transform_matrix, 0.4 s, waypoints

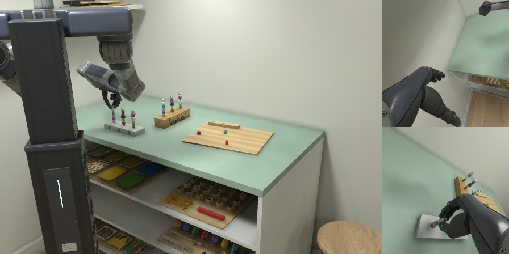R 577 -149 120, 1 0 -100, 40 -92 0, 6, tips 15 36 124, 24 56 125, 6 59 125, -10 43 56, -22 42 51. L 496 183 245, 0 0 -100, -100 0 0, 96, tips 15 12 123, 21 -106 124, 4 -106 125, -13 -107 122, -28 -104 102. Base. Camera -1255 -245 683, 92 -15 -36, -17 -98 -2
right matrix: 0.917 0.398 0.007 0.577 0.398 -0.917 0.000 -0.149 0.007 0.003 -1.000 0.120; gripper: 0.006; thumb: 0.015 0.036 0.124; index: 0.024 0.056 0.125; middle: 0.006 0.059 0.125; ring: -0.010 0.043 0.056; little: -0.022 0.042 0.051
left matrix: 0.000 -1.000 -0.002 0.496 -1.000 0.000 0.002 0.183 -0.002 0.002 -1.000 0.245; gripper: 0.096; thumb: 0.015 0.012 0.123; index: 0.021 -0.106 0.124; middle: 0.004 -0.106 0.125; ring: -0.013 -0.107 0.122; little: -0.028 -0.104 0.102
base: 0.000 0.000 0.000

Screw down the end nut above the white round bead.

right matrix: 0.958 0.288 -0.004 0.576 0.288 -0.958 -0.007 -0.149 -0.006 0.006 -1.000 0.120; gripper: 0.000; thumb: 0.015 0.042 0.122; index: 0.024 0.054 0.124; middle: 0.006 0.055 0.124; ring: -0.010 0.042 0.056; little: -0.021 0.041 0.051
left matrix: -0.001 -1.000 -0.001 0.495 -1.000 0.001 0.001 0.182 -0.001 0.001 -1.000 0.246
base: -0.001 -0.001 0.000
